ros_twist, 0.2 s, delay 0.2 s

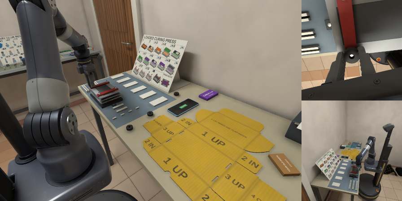R 289 404 86, 0 0 -100, 17 -99 0, 27. Base. Camera 94 -477 445, 48 71 -51, 80 -59 -7

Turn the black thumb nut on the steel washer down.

twist: {linear: {x: 0.000, y: 0.000, z: 0.000}, angular: {x: 0.00, y: 0.00, z: -2.17}}
gripper: {position: 0.020}
cmd_vel: {linear: {x: 0.000, y: 0.000}, angular: {z: 0.00}}
